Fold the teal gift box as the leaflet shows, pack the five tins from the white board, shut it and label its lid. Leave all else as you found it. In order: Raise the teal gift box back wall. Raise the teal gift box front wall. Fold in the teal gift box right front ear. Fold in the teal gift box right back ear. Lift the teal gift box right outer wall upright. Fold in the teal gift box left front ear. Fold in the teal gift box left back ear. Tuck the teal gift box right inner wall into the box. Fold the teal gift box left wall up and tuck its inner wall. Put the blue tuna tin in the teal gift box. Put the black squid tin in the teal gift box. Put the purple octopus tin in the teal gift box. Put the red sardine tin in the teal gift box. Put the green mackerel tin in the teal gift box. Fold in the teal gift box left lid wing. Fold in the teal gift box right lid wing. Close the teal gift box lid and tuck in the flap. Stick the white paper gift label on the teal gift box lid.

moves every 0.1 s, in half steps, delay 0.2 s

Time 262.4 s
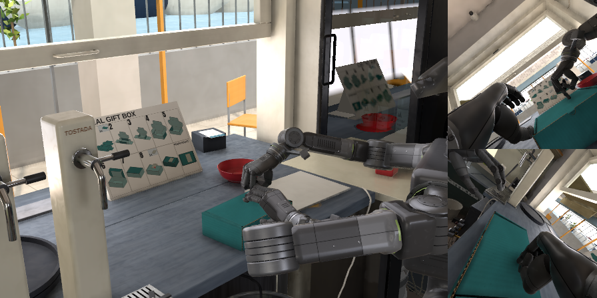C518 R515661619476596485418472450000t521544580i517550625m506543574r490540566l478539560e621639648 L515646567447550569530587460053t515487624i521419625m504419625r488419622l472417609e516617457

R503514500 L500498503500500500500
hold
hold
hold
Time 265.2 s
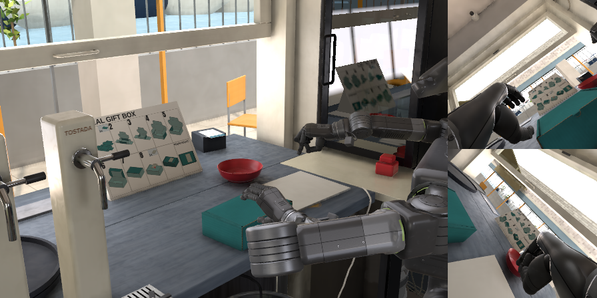C518 R562640671450579534421442518000t521543580i518545623m506543574r490540566l478539560e685620650 L515646568447550569530587460053t515487624i521419625m504419625r488419622l472417609e516617457

R578488583509548521500
R578486583509548521500
R578488583509548521500
R573490577509546521500
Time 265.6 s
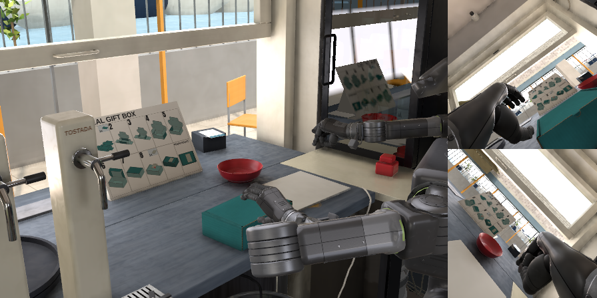C518 R577638689453570555439430537000t521543580i518545623m506543574r490540566l478539560e694613645 L515646567447550569530587460053t515487624i521419625m504419625r488419622l472417609e516617457

R549492552507532515500
hold
hold
hold
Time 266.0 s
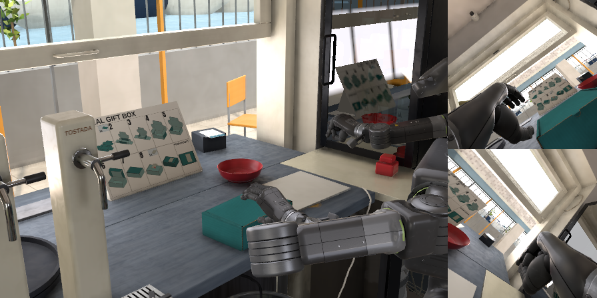C518 R590636702461561569458422546000t521543580i518545623m506543574r490540566l478539560e695611644 L515646568447550569530587460053t515487624i521419625m504419625r488419622l472417609e516617457

hold
hold
hold
hold
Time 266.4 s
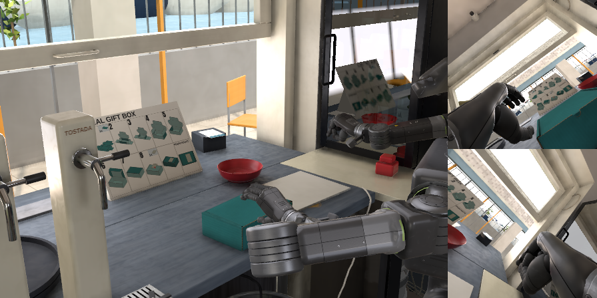C518 R590636702461561569459422546000t521543580i518545623m506543574r490540566l478539560e695611644 L515646567447550569530587460053t515487624i521419625m504419625r488419622l472417609e516617457

R497498498
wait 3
Rt500501502i499505502m500500501
Rt499499517i498517505m500501512r500499505l500500501
Rt497483538i498536506m499512533r500500524l501498514
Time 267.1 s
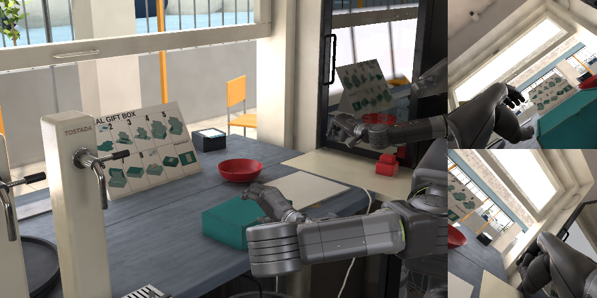C518 R589636702461561569459422546000t521543580i518545623m506543574r490540566l478539560e695611645 L515646567447550569530587460053t515487624i521419625m504419625r488419622l472417609e516617457

Rt495454541i501549501m498539547r498526550l499510538
Rt495449526i503544497m498559537r498554551l495543546
Rt497461507i503525497m499551518r498564530l493565528
Rt499481498i504515496l496551507
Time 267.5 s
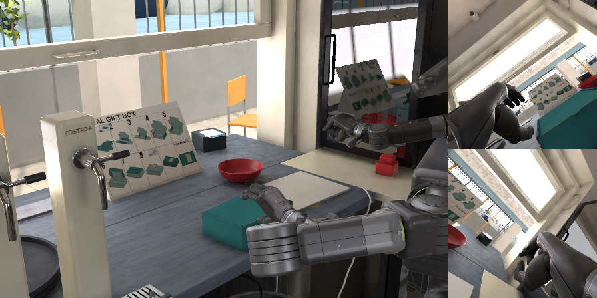C518 R589636702461561569458422546042t517517623i517585629m504565617r489549605l477539587e695611645 L515646567447550569530587460053t515487624i521419625m504419625r488419622l472417609e516617457

Rm500510500r500520498l499527493
Rr500507498l500510495
Rr500503499l500505497
Rl500501500
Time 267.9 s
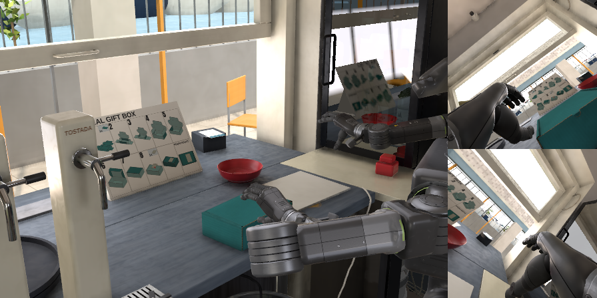C518 R589636702461561569458422546096t515489623i521605624m504606626r487605622l472600604e695611645 L515646567447550569530587460053t515487624i521419625m504419625r488419622l472417609e516617457

Rl500501500
hold
hold
hold
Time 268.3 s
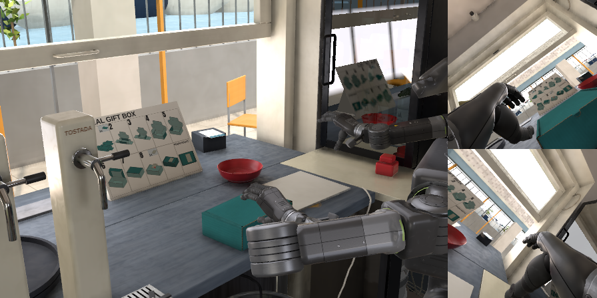C518 R589636702461561569458422546096t515488623i521606624m504606626r487607621l472604603e695611645 L515646567447550569530587460053t515487624i521419625m504419625r488419622l472417609e516617457

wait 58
B502498506
B505494518
B510489531
B514484543
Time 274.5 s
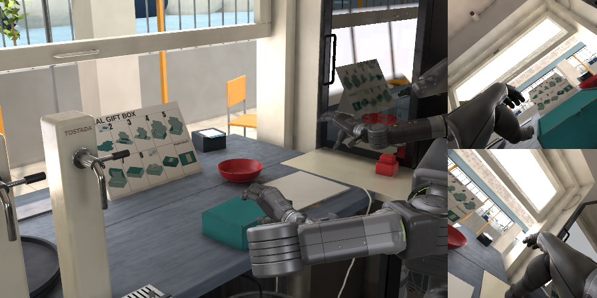C518 R586636702460561568458422545096t515488623i521606624m504606626r487607621l472603603e692611647 L515646566446550568531587461053t515487624i521419625m504419625r488419622l472417609e517617456

B517480554
B520477564
B523475571
B525474577
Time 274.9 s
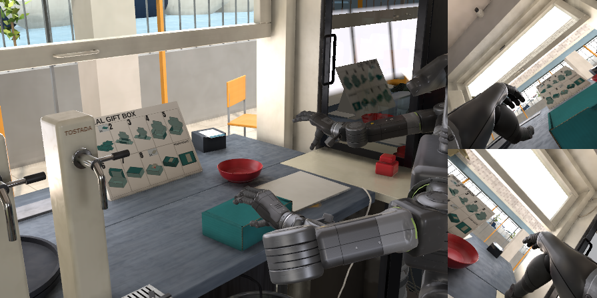C518 R558636705450561561451422539096t515488623i521606624m504606626r487607621l472603603e672612666 L508646559436550559536587466053t515487624i521419625m504419625r488419622l472417609e527617451

B526473580
B526472581
B526473580
B525474575
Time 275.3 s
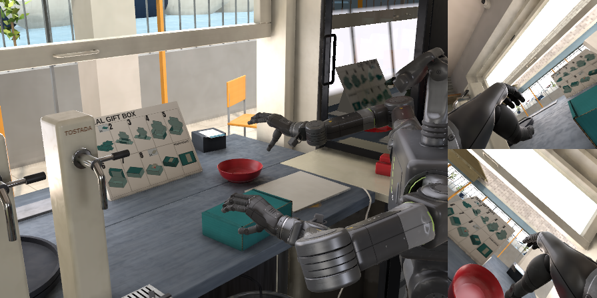C518 R515636700438561549444422527096t515488623i521606624m504606626r487607621l472603603e635612687 L499646547425550543543587475053t515487624i521419625m504419625r488419622l472417609e542617445

B523476569
B519479561
B516482552
B512486540
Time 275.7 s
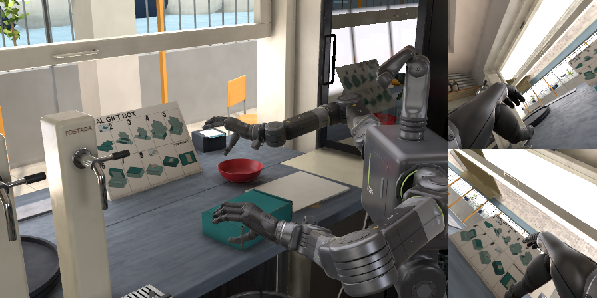C518 R479636688430562535439422515096t515488623i521606624m504606626r487607621l472603603e599612699 L493646534418550527547587484053t515487624i521419625m504419625r488419622l472417609e557617443

B509490528
B505495515
hold
hold
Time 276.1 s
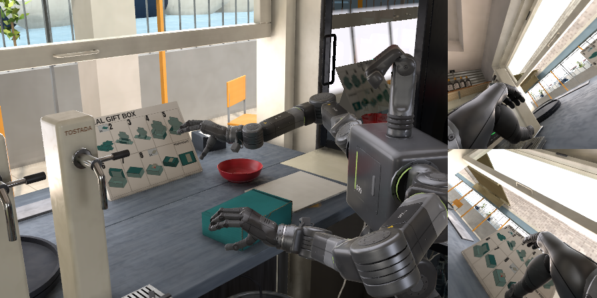C518 R464636680427562529438422510096t515488623i521606624m504606626r487607621l472603603e582612702 L492647528416550520549587488053t515487624i521419625m504419625r488419622l472417609e563617443

hold
hold
hold
hold
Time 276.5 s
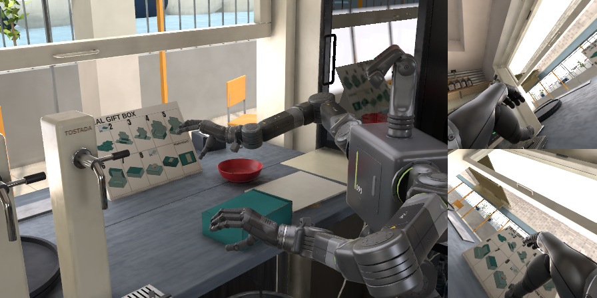C518 R464636679426561529439422510096t515488623i521606624m504606626r487607621l472603603e582611702 L492646528416550520548587488053t515487624i521419625m504419625r488419622l472417609e563617443

hold
hold
hold
hold
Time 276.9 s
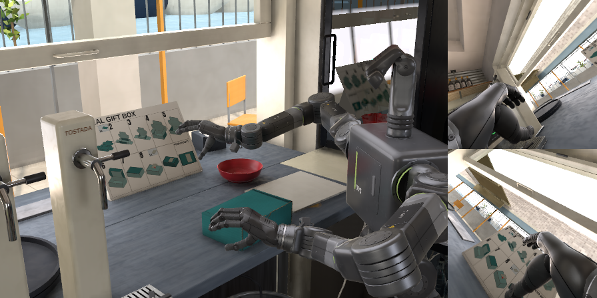C518 R464636680427561529438422510096t515488623i521606624m504606626r487607621l472603603e582611702 L492646528416550520549587488053t515487624i521419625m504419625r488419622l472417609e563617443

E499499
E487496
E460489
E426480
E393471
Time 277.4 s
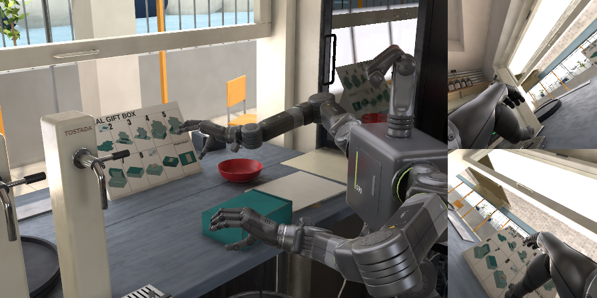C518 R464636680427561529438422510096t515488623i521606624m504606626r487607621l472603603e582611702 L492646528416550520549587488053t515487624i521419625m504419625r488419622l472417609e563617443

E373466
E369465
E382468
E410476
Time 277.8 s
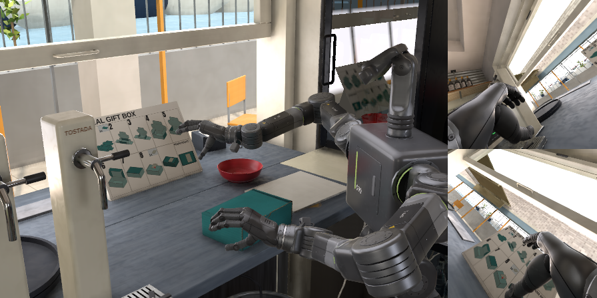C518 R464636680427561529438422510096t515488623i521606624m504606626r487607621l472603603e582611702 L492646528416550520549587488053t515487624i521419625m504419625r488419622l472417609e563617443

E446485
hold
hold
hold
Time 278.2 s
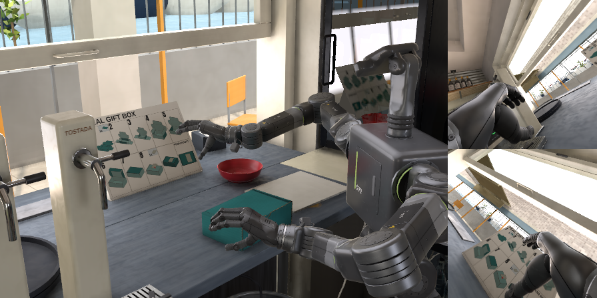C518 R464636680427561529438422510096t515488623i521606624m504606626r487607621l472603603e582611702 L492646528416550520549587488053t515487624i521419625m504419625r488419622l472417609e563617443

hold
hold
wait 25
R526500532502510501500t500505501i500497501m500499499r500498500l500499501
R553502568502520501500t500511501i500488501m500493499r500493500l500495503
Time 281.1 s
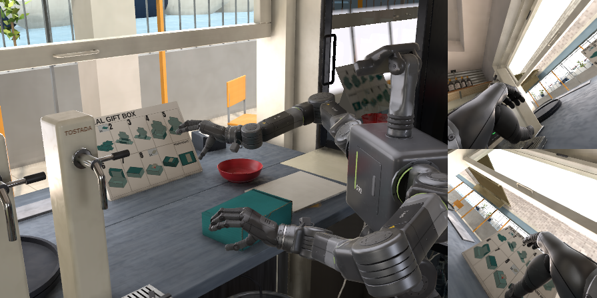C518 R464636680427561529438422510096t515488623i521606624m504606626r487607621l472603603e582611702 L492646528416550520549587488053t515487624i521419625m504419625r488419622l472417609e563617443

R570502590501526503500t500516501i500484501m500488500r500488500l500491505
R570500590501526503500t499514500i500487500m500487500r500488500
R569502589502526501500t499513500i500488500m500487500r500488500l501490504
R568502591502526501500t500513500i500487500m500488500r500488500l500489502
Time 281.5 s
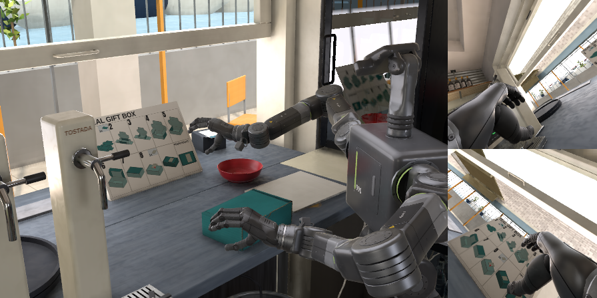C518 R476637695431560540442421518075t515503624i521591625m504595625r488595621l472594607e592603701 L492646528416550520548587488053t515487624i521419625m504419625r488419622l472417609e563617443

R566502590504526502500t500507500i500487500m500488500r500488500l500488501
R566502590504526502500t500506500i500495500m500488500r500488500l500490500
R567504588502526501500t500503500i500496500m500495500r500495500l500497499
R568504591502526501500t500503500m500495500r500495500l500497500
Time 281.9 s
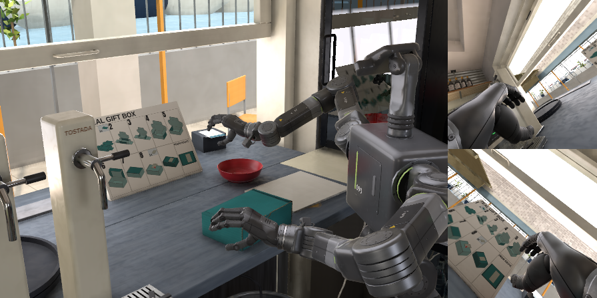C518 R489638714438558552447420526049t515514624i521577625m504580625r488581621l473580609e601596699 L492646528416550520548587488053t515487624i521419625m504419625r488419622l472417609e563617443

R564504589502526501500t500503500
R562504590502526501500t500506500i500497500
R553508595502524501500t500501500i499500500
R543512596504522502500t500506499i500497500m500498500
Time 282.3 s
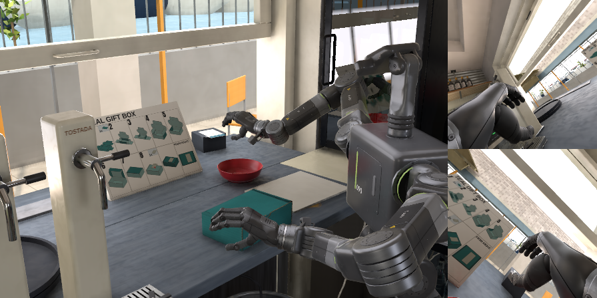C518 R502639733447557563453419535042t515518624i521575625m504576625r488576622l473577609e607592697 L492646528416550520548587488053t515487624i521419625m504419625r488419622l472417609e563617443

R523522600502518501500t500499500i500501500m500499500
R505528599502516501500m500500501
R482534596m500501500
R466538588500506500500
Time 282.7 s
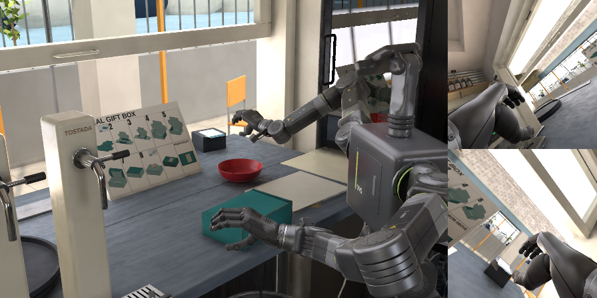C518 R508643753455556570458418539039t515520624i521574625m504574625r488576622l473577609e606595698 L493646528416550520548587488053t515487624i521419625m504419625r488419622l472417609e563617443

R454542580500502500500t500499500
R452542576
R454538568
R459534562
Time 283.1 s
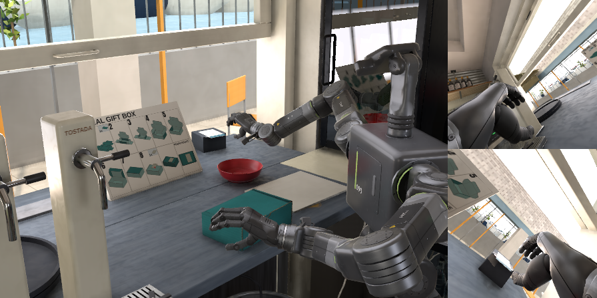C518 R501651771457556571459418540041t515519624i521575625m504575625r488576622l473577609e595605702 L492646528416550520548587488053t515487624i521419625m504419625r488419622l472417609e563617443

R464532551
R468528544
R480518526
R491506509
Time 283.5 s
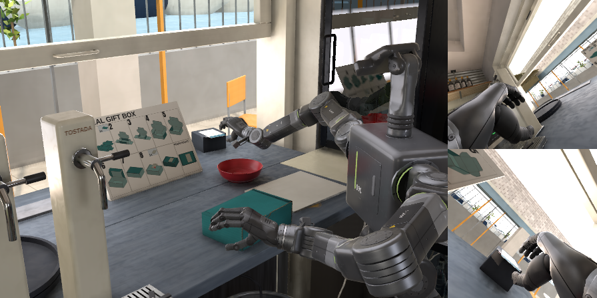C518 R494658782457556571459418540041t515519624i521575625m504575625r488576622l473577609e583614702 L492646528416550520548587488053t515487624i521419625m504419625r488419622l472417609e563617443

hold
hold
hold
hold
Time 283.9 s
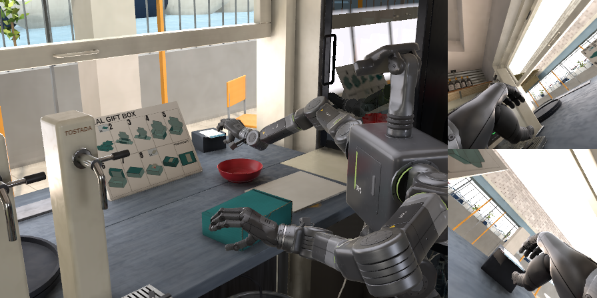C518 R492659784457556571459418540041t515519624i521575625m504575625r488576622l473577609e581616702 L492646528416550520548587488053t515487624i521419625m504419625r488419622l472417609e563617443

R495504511
R487510525
R484512532
R484510530
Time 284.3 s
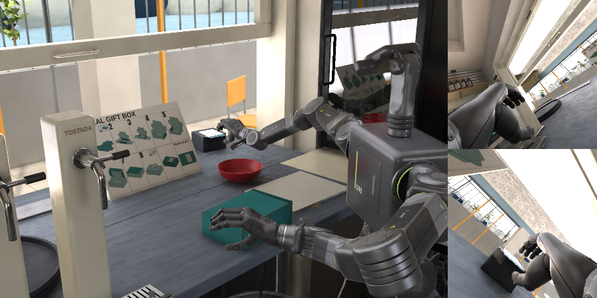C518 R491660786457556571459418540041t515519624i521575625m504575625r488576622l473577609e579618701 L492646528416550520548587488053t515487624i521419625m504419625r488419622l472417609e563617443

R487506525
R487504520
R488502519
R490502515
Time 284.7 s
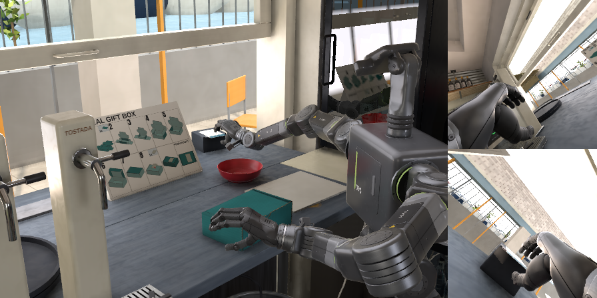C518 R488663792457556571459418540041t515519624i521575625m504575625r488576622l473577609e572625700 L492646528416550520549587488053t515487624i521419625m504419625r488419622l472417609e563617443

R494500508
hold
hold
R502496496
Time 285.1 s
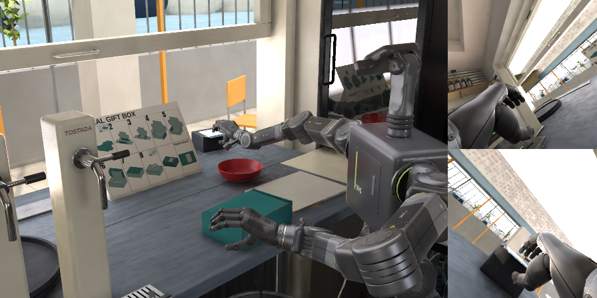C518 R487663795457556571459418540041t515519624i521575625m504575625r488576622l473577609e567628698 L492646528416550520549587488053t515487624i521419625m504419625r488419622l472417609e563617443

hold
Rt500505500i500495500m500495500r500495500l500496500
hold
Rm500495500r500495500l500496500
Rt500504500i500496500m500495500r500495500l500496500
Rt500504500i500496500m500495500r500495500l500496500
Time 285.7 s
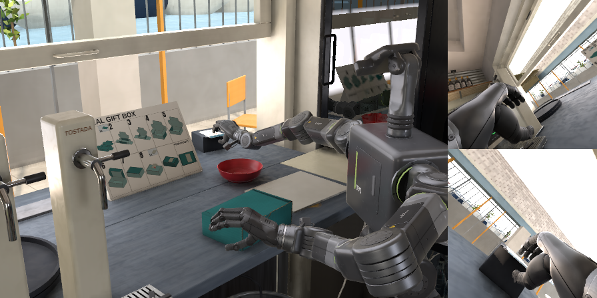C518 R487663795457556571459418540032t515523624i521570625m504570625r488571622l473573609e567628698 L492646528416550520549587488053t515487624i521419625m504419625r488419622l472417609e563617443

Ri500496500m500495500r500495500l500495500
Rt500504500i500495500m500495500r500495500l500495500
Rt500504500i500496500m500495500r500495500l500495500
Rt500504500i500495500m500495500r500495500l500495500
